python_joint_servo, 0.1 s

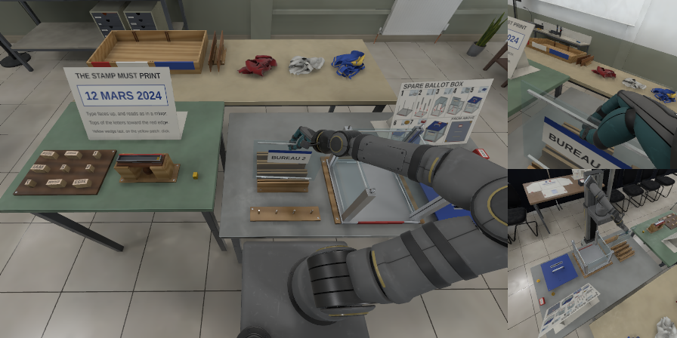R joints 87 42 82 130 -34 7 20, 474 32 270, 7 50 -87, 100 0 8, 0, tips 13 32 104, 15 43 105, 3 43 105. Torso joints 579. Base. Head 0 56. Camera 10 158 819, 56 0 -83, 0 -100 0
arm.servo_j([1.511, 0.731, 1.431, 2.265, -0.590, 0.129, 0.350])
arm.gripper.move(0.000)
arm.move_thumb(0.013, 0.032, 0.104)
arm.move_index(0.015, 0.043, 0.105)
arm.move_middle(0.003, 0.043, 0.105)
torso.move(0.579)
base.move(0.000, 0.000, 0.000)
head.move(-0.001, 0.978)

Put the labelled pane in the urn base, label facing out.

arm.servo_j([1.569, 0.736, 1.516, 2.253, -0.569, 0.192, 0.351])
arm.move_thumb(0.015, 0.049, 0.096)
arm.move_index(0.016, 0.032, 0.100)
arm.move_middle(0.004, 0.039, 0.102)
